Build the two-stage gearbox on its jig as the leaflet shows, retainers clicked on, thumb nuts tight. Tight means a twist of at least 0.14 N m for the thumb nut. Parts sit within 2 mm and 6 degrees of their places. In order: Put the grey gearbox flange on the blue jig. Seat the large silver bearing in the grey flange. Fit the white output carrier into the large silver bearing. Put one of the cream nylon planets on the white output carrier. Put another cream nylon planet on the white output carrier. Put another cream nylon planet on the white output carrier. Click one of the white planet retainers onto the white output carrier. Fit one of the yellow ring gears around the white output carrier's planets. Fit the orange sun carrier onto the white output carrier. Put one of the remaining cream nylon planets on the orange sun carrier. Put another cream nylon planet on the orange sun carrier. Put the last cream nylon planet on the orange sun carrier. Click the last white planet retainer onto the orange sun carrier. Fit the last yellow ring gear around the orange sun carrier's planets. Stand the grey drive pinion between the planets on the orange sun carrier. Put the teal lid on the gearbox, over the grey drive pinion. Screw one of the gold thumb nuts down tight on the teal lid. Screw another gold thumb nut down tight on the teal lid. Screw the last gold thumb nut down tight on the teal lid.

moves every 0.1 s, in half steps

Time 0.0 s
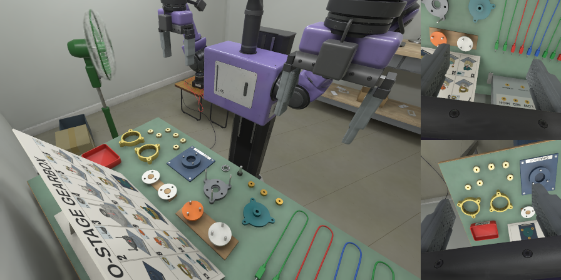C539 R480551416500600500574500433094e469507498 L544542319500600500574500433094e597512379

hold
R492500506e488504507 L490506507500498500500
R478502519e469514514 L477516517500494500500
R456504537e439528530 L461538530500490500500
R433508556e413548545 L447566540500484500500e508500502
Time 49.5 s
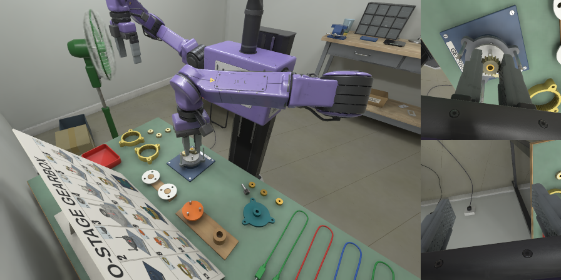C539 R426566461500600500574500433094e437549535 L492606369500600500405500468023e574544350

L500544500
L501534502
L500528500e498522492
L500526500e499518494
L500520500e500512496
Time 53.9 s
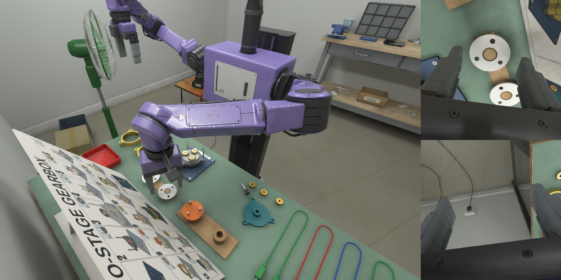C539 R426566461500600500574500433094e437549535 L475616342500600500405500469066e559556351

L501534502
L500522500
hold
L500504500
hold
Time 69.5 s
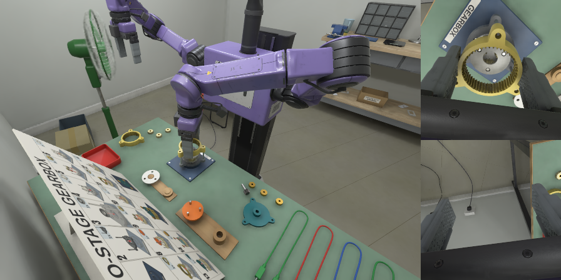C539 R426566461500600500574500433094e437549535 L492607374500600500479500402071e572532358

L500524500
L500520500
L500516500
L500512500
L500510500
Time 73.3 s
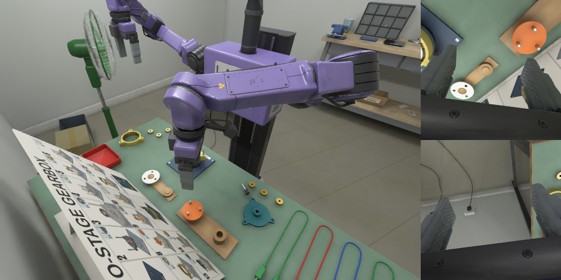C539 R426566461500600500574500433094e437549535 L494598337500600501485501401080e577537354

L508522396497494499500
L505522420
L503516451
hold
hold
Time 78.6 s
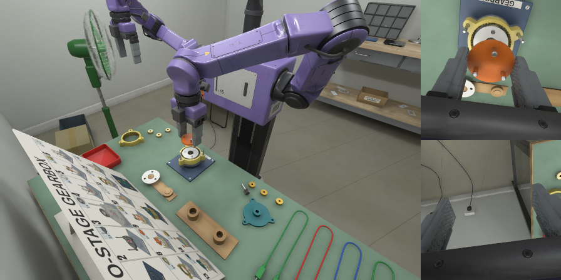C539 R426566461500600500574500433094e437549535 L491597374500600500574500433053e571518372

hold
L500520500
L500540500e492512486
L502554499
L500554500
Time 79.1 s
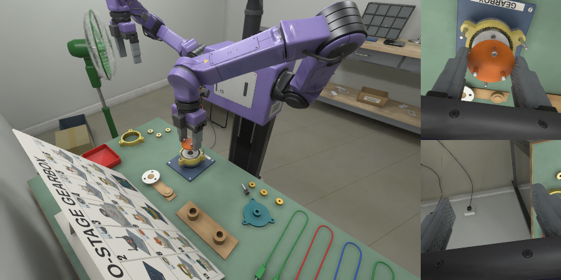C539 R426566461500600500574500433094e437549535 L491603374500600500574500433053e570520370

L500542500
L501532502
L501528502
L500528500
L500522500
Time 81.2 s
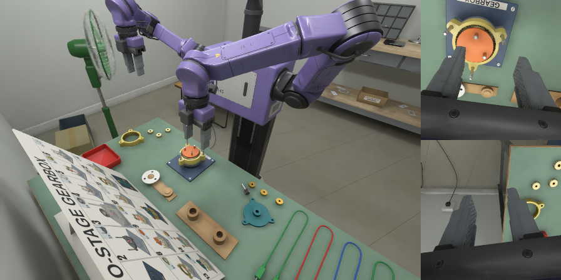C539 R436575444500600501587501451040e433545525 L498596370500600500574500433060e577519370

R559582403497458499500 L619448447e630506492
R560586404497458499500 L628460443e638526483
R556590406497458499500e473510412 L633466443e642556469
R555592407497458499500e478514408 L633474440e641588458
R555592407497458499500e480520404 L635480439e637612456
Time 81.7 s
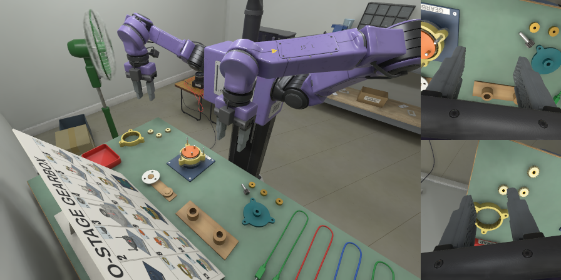C539 R447593425500600501597501478040e429545508 L523588359499600500574501433060e604525365

R555588407497458499500e486520401 L635486439e627630462
R553582413497462499500e490522401 L635490439e615642473
R546566425497468499500e497522413 L633498440e602648484
R536550440497474499500 L627504441e584644496
R522530461 L609512449e564622504
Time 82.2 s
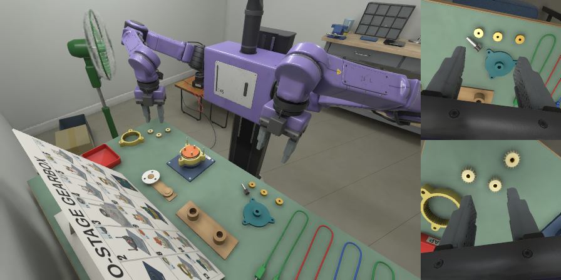C539 R456606410500600501600500501040e427549490 L549587347499600500574501433060e627553360

L585516459e542596507
L553512476
L527508488
hold
hold
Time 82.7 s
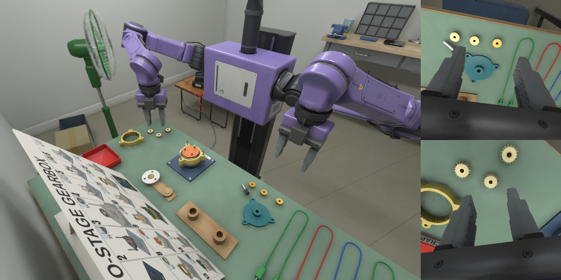C539 R457608408500600500600500503040e427550487 L557588343500600500574500433060e633566361

hold
hold
R500522500
R500544500500498500500
R500558500
R500558500
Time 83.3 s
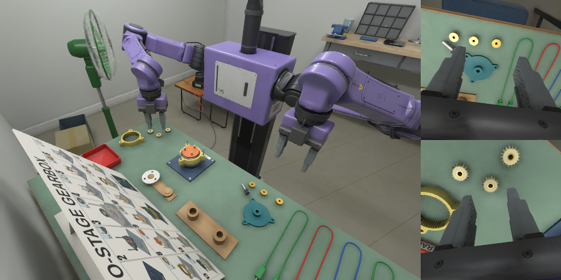C539 R457613408500600500600500503040e426552486 L557588343500600500574500433060e633566361

R500552500
R500546500e493528495
R501538502
R500528500
R500518500
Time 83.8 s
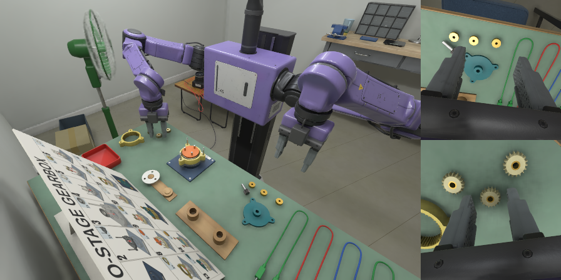C539 R457621408500600500600500504040e425556486 L557588343500600500574500433060e633566361

hold
hold
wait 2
R500500500500500500461
hold
hold
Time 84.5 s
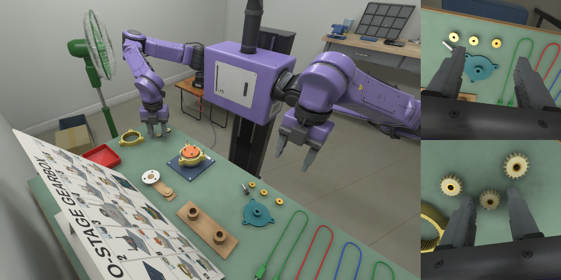C539 R457623408500600500600500504040e425557485 L557589343500600500574500433060e633566361

hold
hold
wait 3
R500478500
R502458499
R511434487500496500500
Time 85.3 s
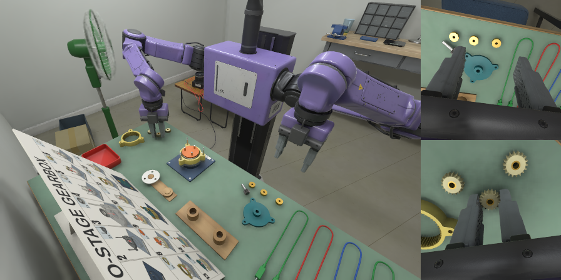C539 R457621408500600500600500504023e425556486 L557589343500600500574500433060e633566361

R526424472500490500500
R549420447500486500500e530458438
R567424426500482500500e541460415
R583434410500482500500e551466396
R592444401500480500500e561470390
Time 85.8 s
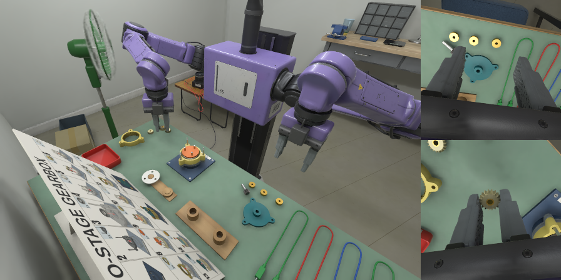C539 R464607400500600500599500511023e431547474 L557588343500600500574500433060e633566361

R595456397500480500500e571478387
R598464395500480500500e580486387
R598476395497480499500e583498392
R595486397497482499500e587506399
R579500415497484499500e576514416
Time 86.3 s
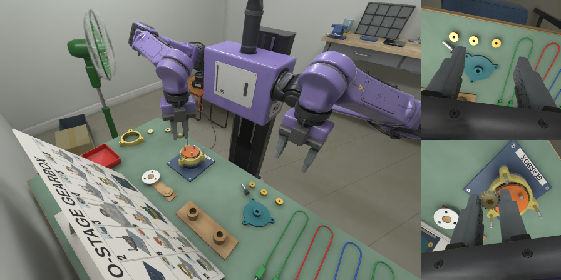C539 R484599377500600501597500526023e447545452 L557589343500600500574500433060e633566361

R562510433497488499500e561518436
R537510460497492499500
R518508479
hold
hold
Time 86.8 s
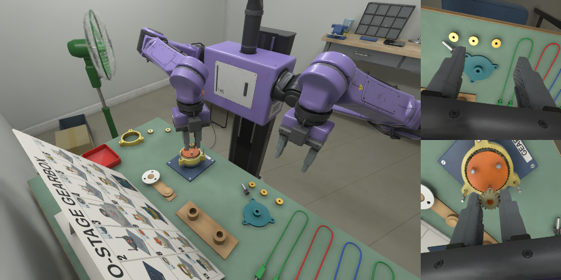C539 R492600369500600500595500531023e455547444 L557589343500600500574500433060e633566361

hold
hold
R500510500
R498520501
R497528499
R497528499
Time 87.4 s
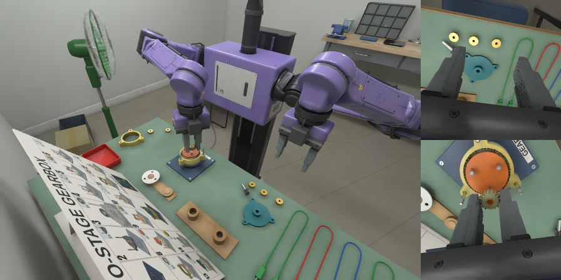C539 R492602369500600500595500531023e454548443 L557589343500600500574500433060e633566361

R499524498
R500522500
R500524500
R500528500
R500522500
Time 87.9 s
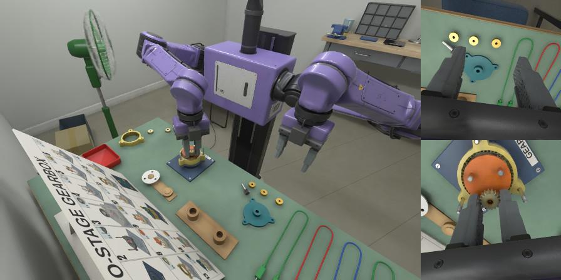C539 R492607368500600500595500531023e454550443 L557589343500600500574500433060e633566361

hold
hold
hold
R498502501500500500515
R498502501500500500507
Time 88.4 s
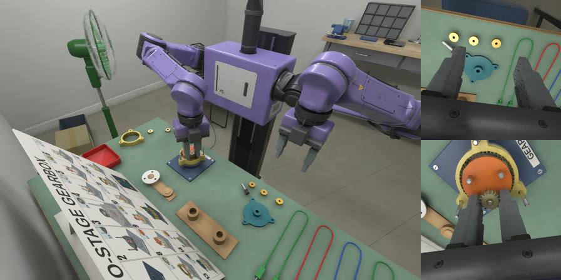C539 R492609368500600500595500531026e454550443 L557588343500600500574500433060e633566361

hold
hold
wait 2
R500480500e502498499
R501462502
R496450509500496500500
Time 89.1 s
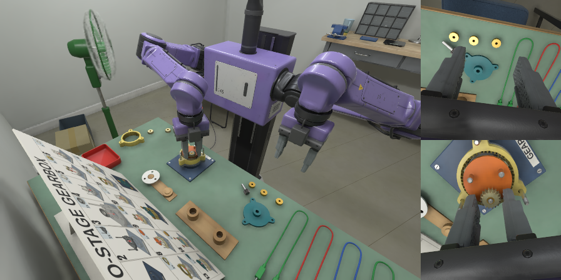C539 R492608368500600500595500531030e454550443 L557589343500600500574500433060e633566361

R489452522500488500500
R473462546500478500500
R457476573500468500500e436494559
R443488596500460500500e419504577
R436498609500454500500e412516590
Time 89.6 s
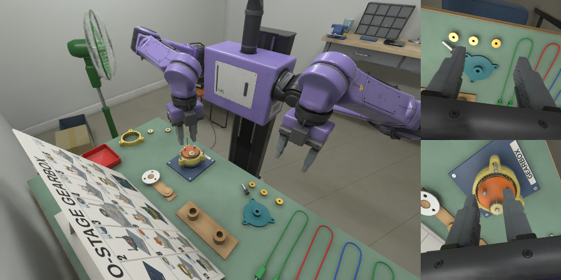C539 R487600378500600499589500545030e446547451 L558589343500600500574500433060e633566361

R434506615502452499500e415522600
R433512617503450501500e421530603
R433518617503450501500
R433522617503450501500
R434526615503452501500e446542615
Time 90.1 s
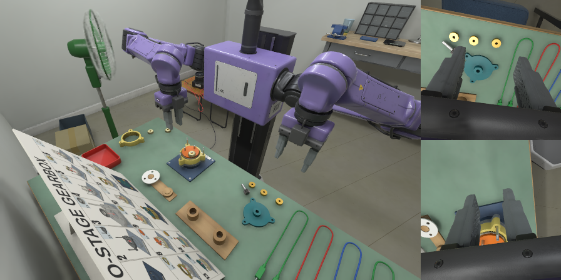C539 R474602400500600499570501572030e430553472 L557589343500600500574500433060e633566361

R438530608503454501500e456546612
R447528592503460501500e468542597
R459526572503468501500e478536578
R474518545
hold
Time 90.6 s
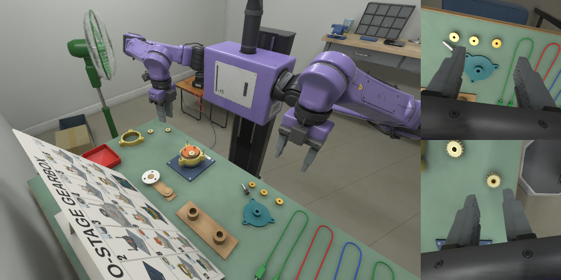C539 R464607417500600500549500587030e423560491 L557588343500600500574500433060e633566361

hold
R499502503500498500500
hold
hold
hold
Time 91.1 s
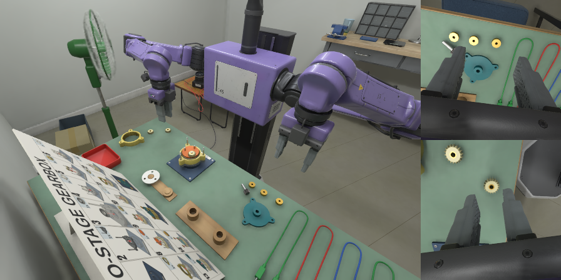C539 R463608418500600500548500588030e423561492 L557589343500600500574500433060e633566361

R500522500500500500509
R500544500
R500558500
R498558501
R500554500
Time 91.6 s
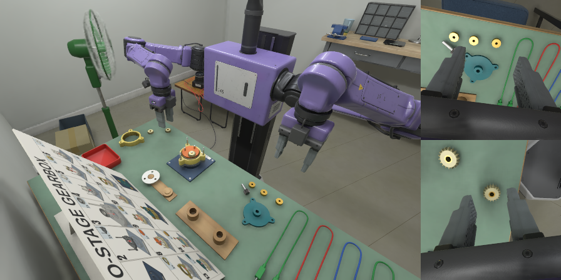C539 R463614418500600500548500588039e423564492 L557589343500600500574500433060e633566361

R500548500
R500538500e497528499
R500528500
hold
R500508500
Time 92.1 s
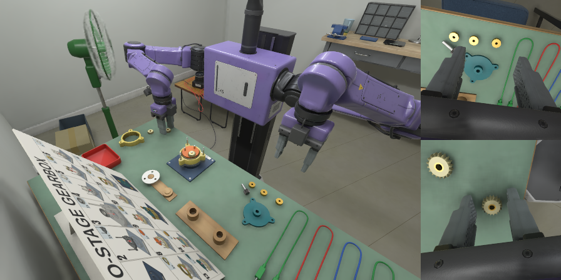C539 R463622418500600500548500588039e422569492 L557588343500600500574500433060e633566361

hold
hold
hold
R500500500500500500461
hold
hold
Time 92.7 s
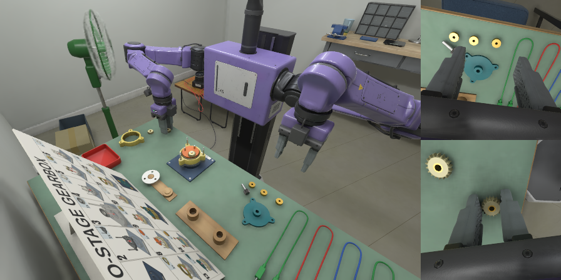C539 R463623418500600500548500588024e422569492 L557589343500600500574500433060e633566361

hold
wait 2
R500482500500498500500
R503464496
R510440481500494500500
R519428460500488500500
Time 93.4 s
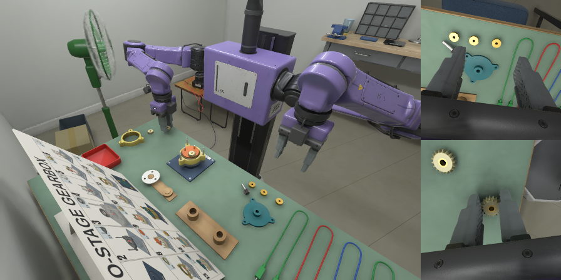C539 R464618418500600500547500588023e422567491 L557588343500600500574500433060e633566361

R533424435502484499500e520454423
R543426416500482500500e529456405
R550434403500482500500e536464394
R553440396500480500500e545470390
R557450390500480500500
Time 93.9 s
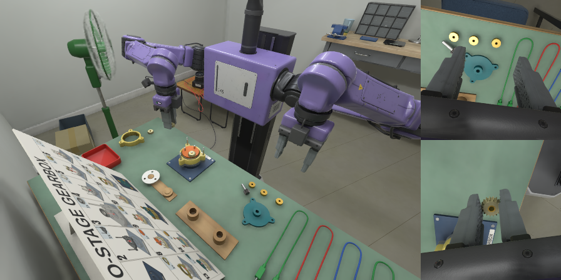C539 R471604402500600501536499593023e428558473 L557588343500600500574500433060e633566361

R558460387497480499500
R558472387497482499500e568490393
R556484393497482499500e567500405
R547498409497486499500e560510420
R534508432498488501500e548514441
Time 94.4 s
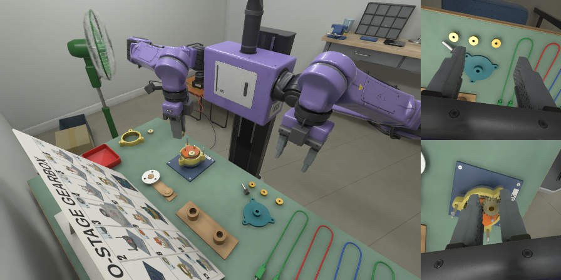C539 R481599382500600501525499597023e441556452 L557589343500600500574500433060e633566361

R520510457
hold
hold
hold
hold
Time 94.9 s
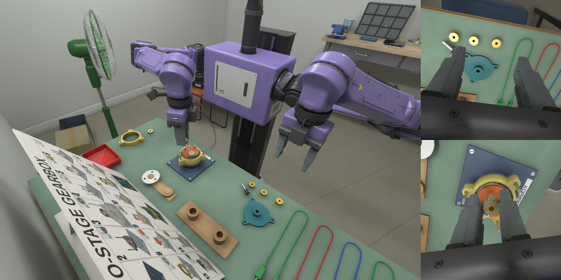C539 R485600375500600500521500598023e445557448 L557588343500600500574500433060e633566361

R500510500
R500522500
R499528498
R499528498
R499526498
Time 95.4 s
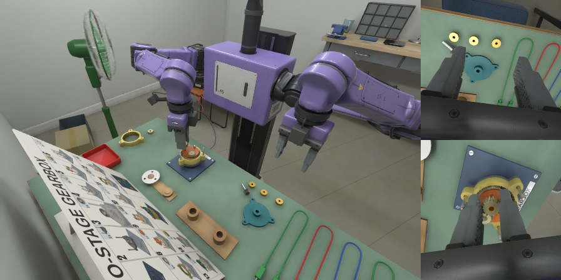C539 R485604375500600500521500598023e444559447 L557589343500600500574500433060e633566361

R500524500
R498526501
R499526503
R501522502
hold
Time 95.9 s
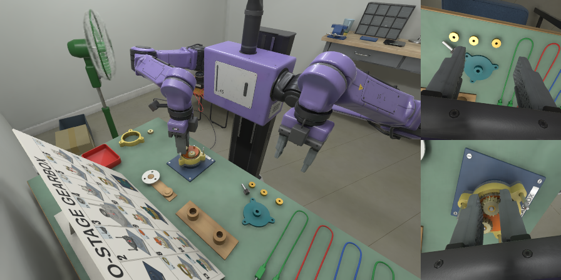C539 R485609375500600500521500598023e444561448 L557589343500600500574500433060e633566361

R500504500
hold
hold
R500502500500500500515
R500502500500500500507
hold
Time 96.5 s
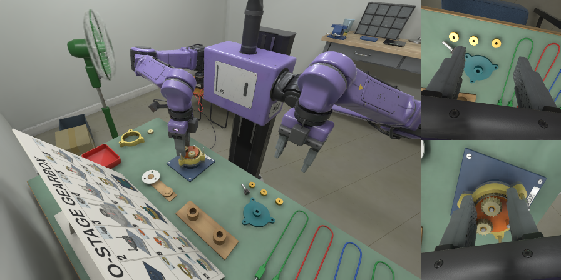C539 R485609375500600500521500598036e444562448 L557589343500600500574500433060e633566361

hold
hold
hold
R500482500e502496499
R498466501e503486501
R496452505500498500500e499480507
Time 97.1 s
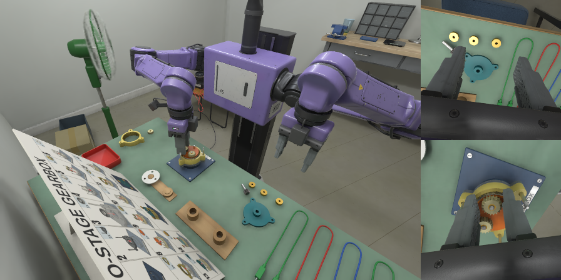C539 R485607375500600500521500598030e444561447 L557588343500600500574500433060e633566361

R489450513500494500500
R471460534500488500500
R450474554500482500500
R431486575500478500500e437510577
R418498589500474500500
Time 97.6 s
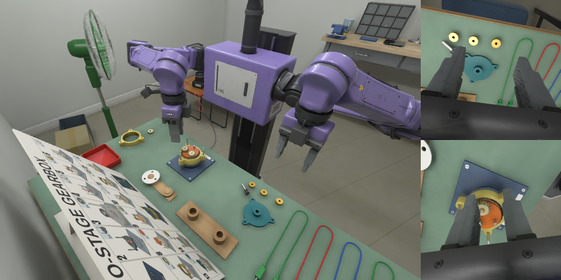C539 R478600382500600500513500599030e438558455 L558589343500600500574500433060e633566361

R413506596500472500500
R410512598502472499500e437532606
R412518599502470499500
R412522599502470499500
R415526595503472501500
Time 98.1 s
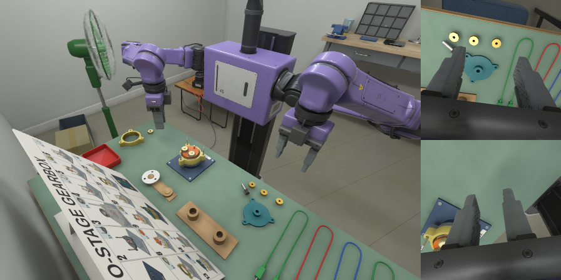C539 R461602401500600499493501600030e426564475 L557589343500600500574500433060e633566361

R419528591503474501500e472540604
R433530574503478501500
R449526557503482501500
R467520536
hold
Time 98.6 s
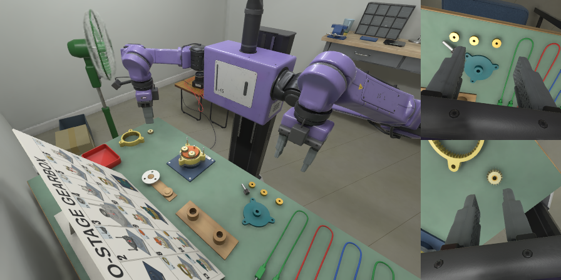C539 R449607415500600500479500598030e422571492 L557588343500600500574500433060e633565361

R495504507500498500500
hold
hold
hold
R500522500500500500509
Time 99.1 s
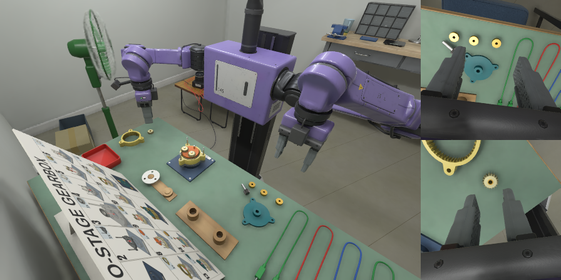C539 R448608416500600500478500598030e422571493 L557589343500600500574500433060e633565361

R500544500
R500558500
R500558500
R500552500
R500546500e501530502
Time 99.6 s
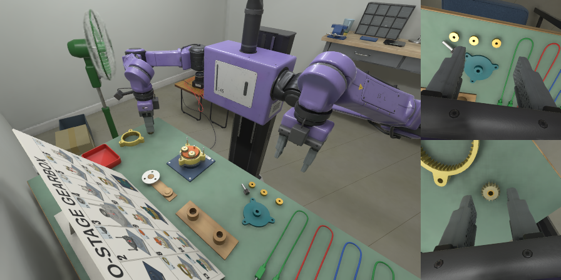C539 R448618415500600500478500598039e422576494 L557588343500600500574500433060e633565361

R500538500
R500528500
R500516500
hold
hold
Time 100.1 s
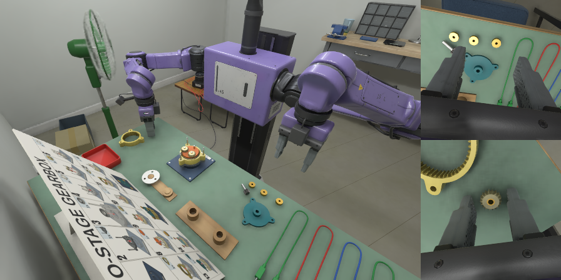C539 R448622415500600500478500598039e422580494 L557588343500600500574500433060e633566361

hold
hold
R500500500500500500461
hold
hold
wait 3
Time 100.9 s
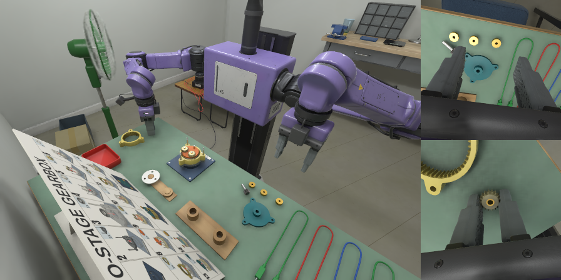C539 R448623415500600500478500598023e422580494 L557589343500600500574500433060e633566361

R498482501
R502462499
R510442493500494500500
R525432482500486500500
R546428464500476500500e506466440
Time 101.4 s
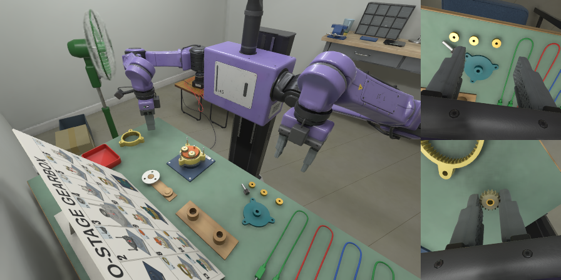C539 R450614414500600500474500597023e422575492 L557588343500600500574500433060e633566361

R568430445500468500500
R585436430500464500500
R596444421500462500500
R602452418500462500500e541472385
R605460417500462500500
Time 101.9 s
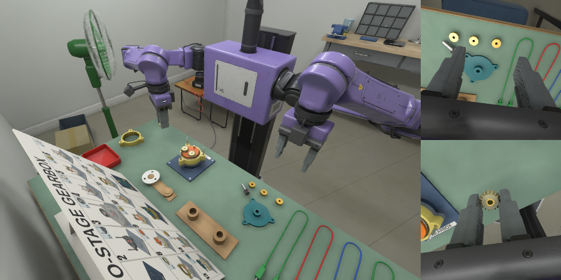C539 R467602400500600501452499588023e426568473 L557589343500600500574500433060e633565361

R607470416499462498500
R607476416499462498500e568488389
R605486417497462499500e573498395
R601494421497464499500e574504406
R587504433497470499500e566514424
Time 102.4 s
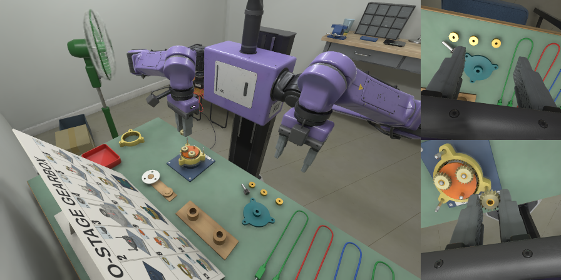C539 R485598385500600501433499574023e439565451 L557589343500600500574500433060e633566361

R566510449497478499500
R539510468497486499500
hold
R506502494
hold
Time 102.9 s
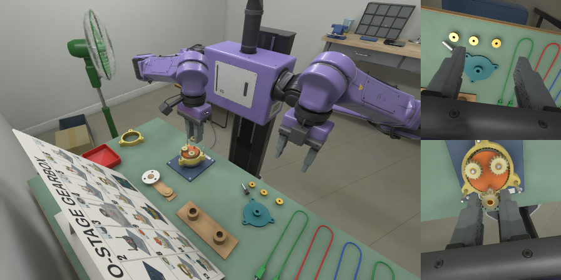C539 R494600378500600500425500567023e446567444 L557588343500600500574500433060e633566361

hold
hold
R500510500
R500520500
R500528500
R500528500
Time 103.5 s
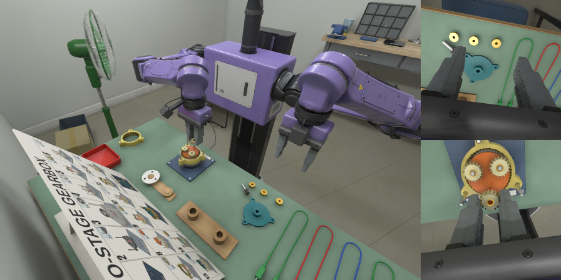C539 R494603378500600500425500566023e446568444 L557589343500600500574500433060e633566361

R499526498
R500524500
R500526500
R500526500e501524497
R500520500
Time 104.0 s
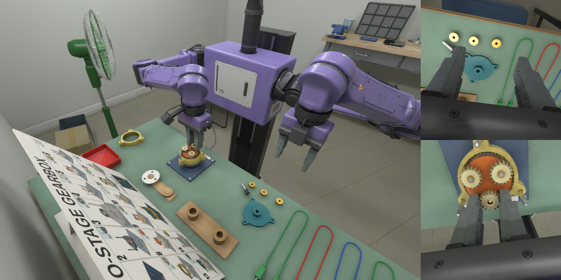C539 R494608378500600500425500567023e446572444 L557588343500600500574500433060e633566361

R500512500
hold
hold
hold
R500500500500500500515
R500500500500500500507
